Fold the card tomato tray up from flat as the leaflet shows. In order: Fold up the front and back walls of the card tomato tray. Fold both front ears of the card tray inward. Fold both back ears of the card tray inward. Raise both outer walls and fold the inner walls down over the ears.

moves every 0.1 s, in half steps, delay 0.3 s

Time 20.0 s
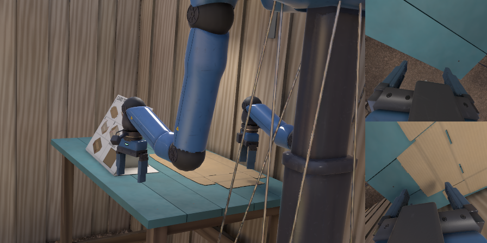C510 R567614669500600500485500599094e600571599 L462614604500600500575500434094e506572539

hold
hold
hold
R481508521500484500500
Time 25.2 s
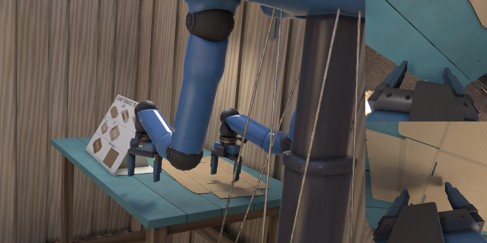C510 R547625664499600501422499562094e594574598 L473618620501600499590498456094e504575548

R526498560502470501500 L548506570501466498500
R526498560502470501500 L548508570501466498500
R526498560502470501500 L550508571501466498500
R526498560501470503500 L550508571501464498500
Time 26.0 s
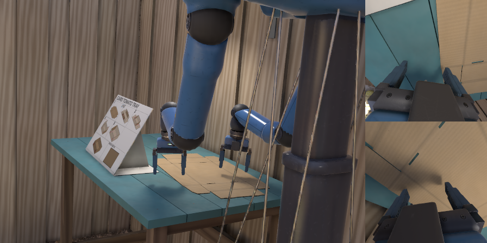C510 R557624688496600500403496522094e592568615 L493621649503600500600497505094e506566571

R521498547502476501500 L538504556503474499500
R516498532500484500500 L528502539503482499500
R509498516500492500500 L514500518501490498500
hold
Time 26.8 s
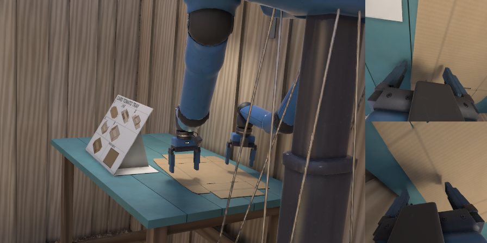C510 R565624706495600499401495491094e592560630 L507624670505600502592495539094e510552591

R494540493 L503540499
R496538494 L503538499
R496526499 L502526501
R498514499
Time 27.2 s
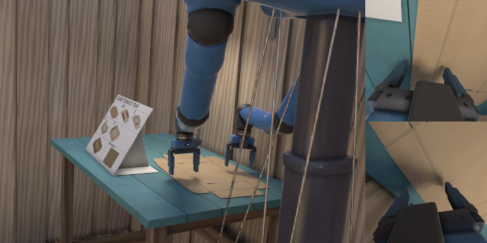C510 R565625706495600500401495491094e592560630 L507625670505600502592495539094e509552591

R500506500501500503500 L501506498
hold
hold
R493504497 L507502503
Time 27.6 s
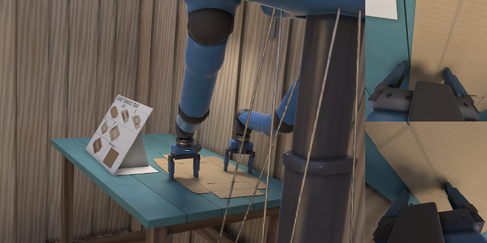C510 R564631705495600500401495491094e592560630 L507631670504600503592495539094e510550592

R487500495 L513500505
R483500493 L517498507
R487498495 L513498505
R488496493 L513496505
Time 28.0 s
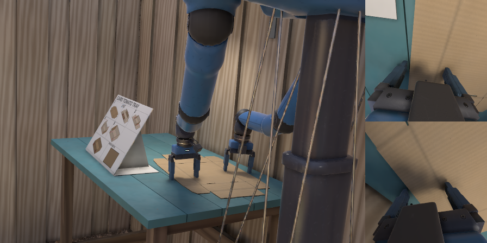C510 R564631705495600500401495491094e592560630 L507631670504600502592496539094e510550593

R486492492 L515494506
R484490492 L516492508
R482490491 L518490509
R480488490 L520486510
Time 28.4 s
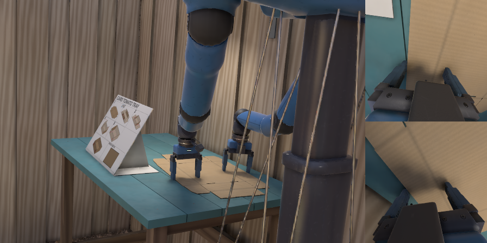C510 R562630704496600500401496490094e591560629 L509631671503600501592497539094e511549593

R478486491 L524482511
R476486489 L525480512
R475486488 L525480514
R475484488 L527478515
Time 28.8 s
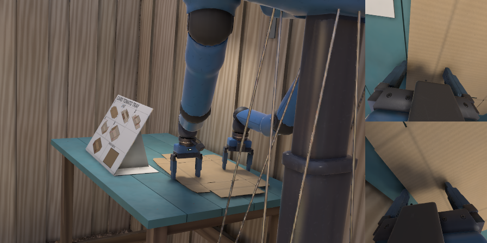C510 R562628704497600501401497489094e591561629 L509630671502600501592498540094e511549593

R475484488 L527476513
R475486488 L527478513
R476490489 L525484512
L524492511
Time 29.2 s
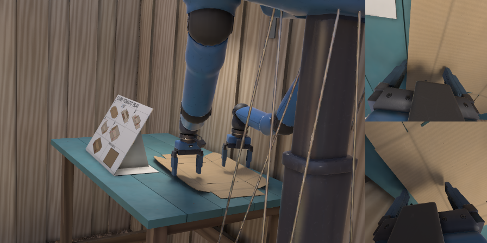C510 R561624704498600501401498489094e590561628 L510626671501600500592499540094e511549593

R482504491
R484506492
L520500510
R486508492 L518500509
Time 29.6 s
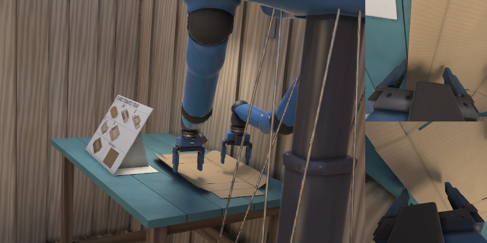C510 R560622703498600501401498489094e590561628 L510624671501600500592499540094e512550593

R493514495 L510506506
R503522499 L501512503
R510530502 L492520499
R513532505 L488524498
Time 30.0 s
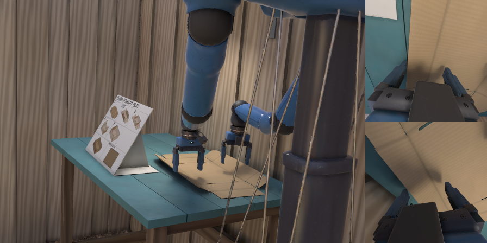C510 R560622703498600501401498489094e590561628 L510624671501600501592499540094e512550593

R509526504 L491524496
R504520501 L495520496
R495510496 L506510500
R489498496 L513502505
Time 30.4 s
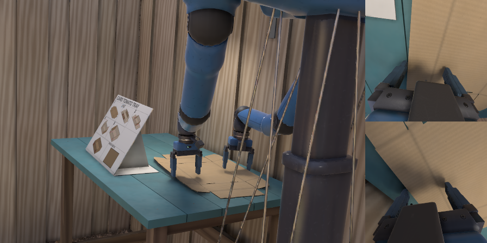C510 R563628705495600500401495490094e591561629 L508628671504600502592496539094e511551592

R487490495 L513492505
R485488494 L513486505
hold
R488498493
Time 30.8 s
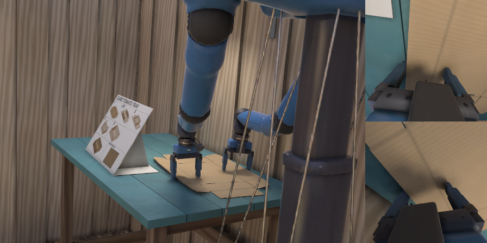C510 R562630704495600500401495491094e591560629 L509630671504600502592496539094e511550593

L510498506
hold
hold
R493502484 L514498497
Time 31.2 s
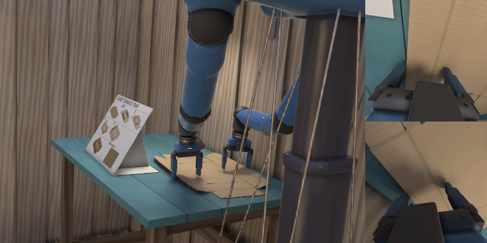C510 R562628704496600501401496490094e591560629 L509629671503600502592496539094e511550593

R497502473 L517498489
R501504460 L519498478503504497500
R504504446499504504500 L519498469503508497500
R506504436497506503500 L519500462501510496500
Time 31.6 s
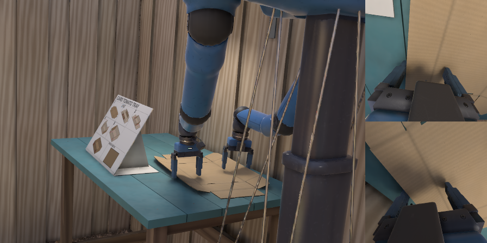C510 R562628703496600501401496490094e591561628 L510629670503600502592497539094e511550592

R505502431 L516498463501510496500
R502502428499506504500 L514498465501512496500
R500504427 L509500467500514496500
R496504428497506503500 L506500468500516496500
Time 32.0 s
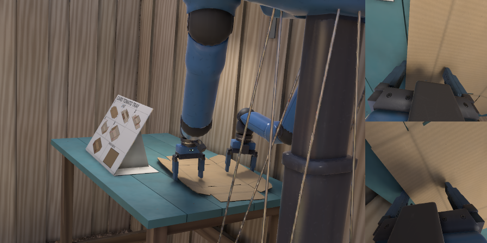C510 R564628694496600501400496491094e594567619 L511629664503600502593497535094e512558584

R493504429497506503500 L504500474501518496500
R490504427499506504500 L501500477501518496500
R488504427498508506500 L498500478501520496500
R483502427496508505500 L496500481500522496500
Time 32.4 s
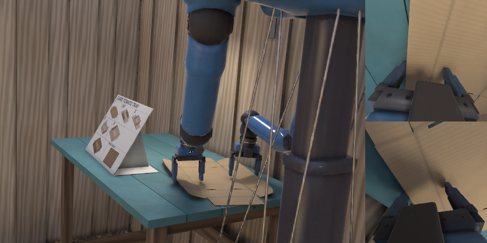C510 R567628680496600501400496493094e598573605 L511629656503600501596497526094e512564576

R480502430499508504500 L496500483500522496500
R477502433499510504500 L492500486500524496500
R472502433498512506500 L491502490500524496500
R469502436498518506500 L490502492500526496500
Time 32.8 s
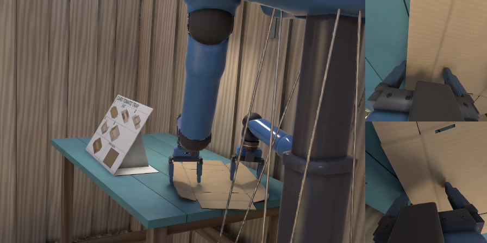C510 R566628664496600501400496498094e602576593 L508629651503600501599497510094e511566571

R466502438500526506500 L490502494500528496500
R462500438500528506500 L489502496499530497500
R459500439498530506500 L489502496499530497500
R456500442499530504500 L488502498500530496500
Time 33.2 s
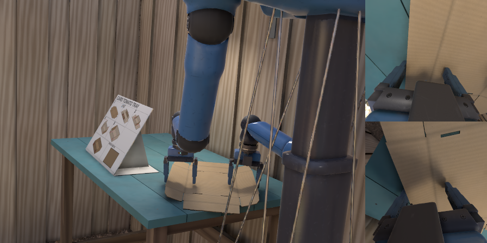C510 R563628650497600501400497509094e606577583 L503628649503600500600497492094e510567569

R454500446500530504500 L489502500500532496500
R452500447500530506500 L491502501500532496500
R449498450500530506500 L491502501497532497500
R446498451500532506500 L492502503497532497500
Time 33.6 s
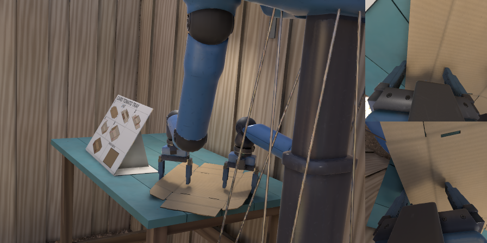C510 R556629636498600502405497531094e611577577 L498628649503600500595497470094e508567570

R445498455502532507500 L492504503497532497500
R443500459502532507500 L492504503497532497500
R440500462500532506500 L494504504499532497500
R436498465500532504500 L494504504499534497500
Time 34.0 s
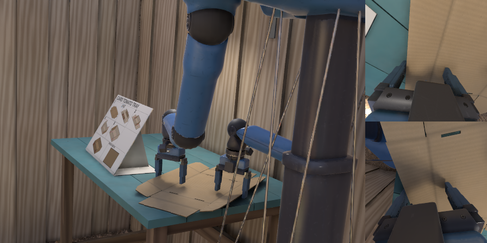C510 R548629625498600503415497552094e613577576 L494628651503600499586497448094e506565572

R435496468502532505500 L494504504497534497500
R436496471502532505500 L497504503497532497500
R435498473500532504500 L497504501496532499500
R445498481500526504500 L500502500496526499500
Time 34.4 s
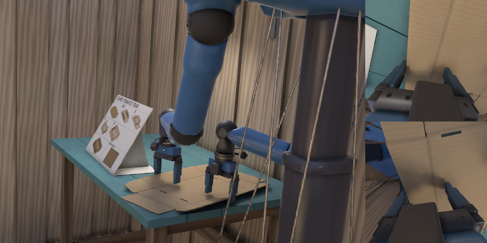C510 R538629616498600503427496569094e610577578 L491628653502600499573498431094e505563575

R459496490502520505500 L501504496495518496500
R473496498 L505504493497510497500
L505504491496504499500
hold
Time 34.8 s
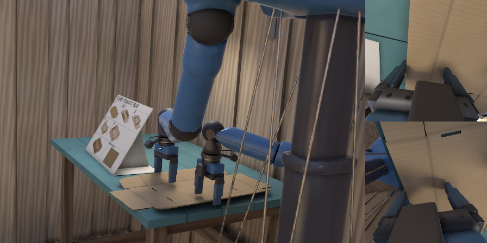C510 R527629609499600504444497583094e603577581 L489628655501600498556498417094e504561579

R493498508
hold
R492492510 L507500488
R490486513503502503496 L510496485497502497496
R487480516 L512488481
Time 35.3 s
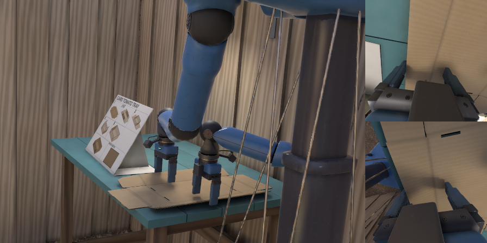C510 R525629608499600504448496585094e601577582 L489628656501600498552497415094e503561579

R486476520503500503484 L513482477494500498484
R485476522 L516484476494500498500
R485478522505500504470 L516486476494500498470
R482482525510502508500 L518492470490502494500
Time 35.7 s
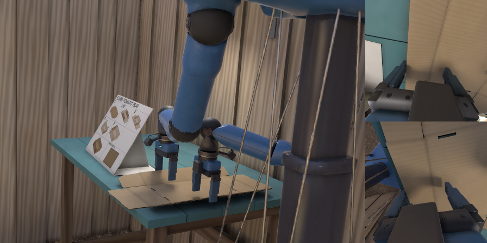C510 R524626609499600503448497585094e600577582 L489625655501600498552498414094e504562578

R480488529512502509483 L516500470486502492481
R483488528513500510500 L513496477486500492500
R483488528519500512490 L514494475486500492491
R486488525523500513500 L515494473485500490500
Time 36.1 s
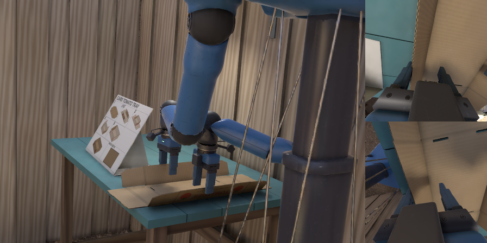C510 R522621612497600505448494585060e598577583 L492620651502600497552496414059e505563575

R486490525525500514497 L515496472483500489497
R487496523526500516500 L515500473483500489500
R488500521526500516500 L513504477481500488500
R488506521525502514500 L512508479480502490500
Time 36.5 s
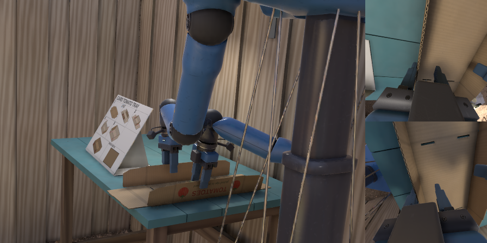C510 R519618617489598517449479584043e600577582 L494618647508599488552486416043e505563576

R488510521523502513500 L512512479482502491500
R488514521521500512500 L513514477485500490500
R491518518519500512500 L512516479485500490500
R492518516516500508500 L509518482488500493500
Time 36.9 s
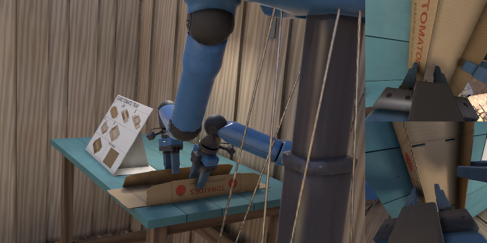C510 R517619620479592534452461579043e605577580 L496619643514596476550472418043e504561579

R493516512510500506500 L508518484491500496500
R496514509 L508520484
R498510506 L508520484
hold
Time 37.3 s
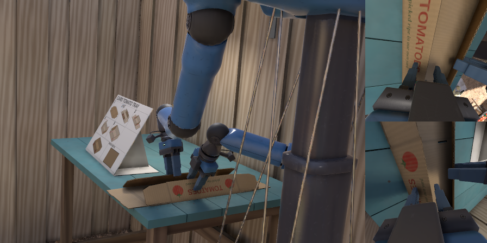C510 R515621623473586544456448573042e608577579 L498621641519593470548464420043e503559581

hold
hold
R508488490490500494500 L500498500504500501500
R518470475478500485503 L490480515514500508500
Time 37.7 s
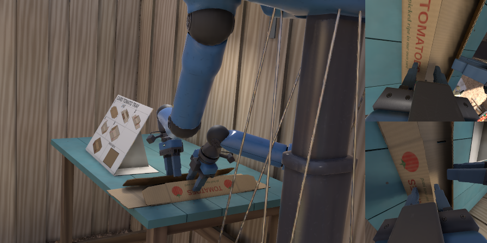C510 R515622624472585545456447573041e608577579 L498621641519594470549465420043e503559581

R522474466472500483500 L481478531519500512500
R524486460470500482508 L476486540520500514508
R526490456469500481500 L474488544522500515500
R529484460470500482507 L468484539523500513510
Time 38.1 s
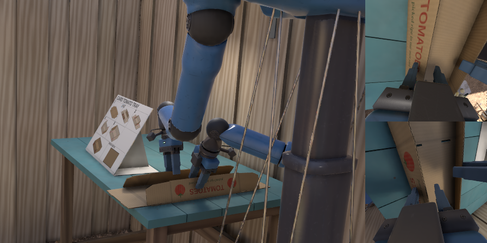C510 R517619621477590538453456577042e607578579 L497619643516596475550471418042e504561579

R532466489481502488500 L444474511519500512500
R537452527491504495500 L423468479515498510500
R536460561 L426474469512496507500
R531474585497502497500 L444484474507496505500
